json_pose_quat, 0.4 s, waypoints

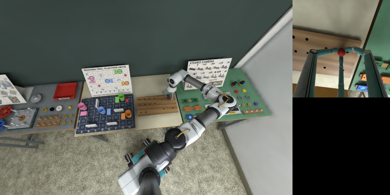R 356 -530 46, 0 1 -100, -77 -64 0, 24, tips 0 -17 199, 16 10 200, -17 10 199. Base. Head -36 62. Camera 63 -50 1029, 38 -27 -89, -59 -81 0
{"arm": {"position": [0.356, -0.530, 0.046], "rotation": [0.003, -0.906, 0.424, 0.002], "gripper": 0.024, "thumb": [0.000, -0.017, 0.199], "index": [0.016, 0.010, 0.200], "middle": [-0.017, 0.010, 0.199]}, "base": [0.000, 0.000, 0.000], "head": [-0.631, 1.084]}

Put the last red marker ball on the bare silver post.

{"arm": {"position": [0.364, -0.510, 0.118], "gripper": 0.009, "thumb": [0.000, -0.004, 0.195], "index": [-0.002, -0.002, 0.193], "middle": [0.001, -0.001, 0.193]}, "head": [-0.628, 1.084]}
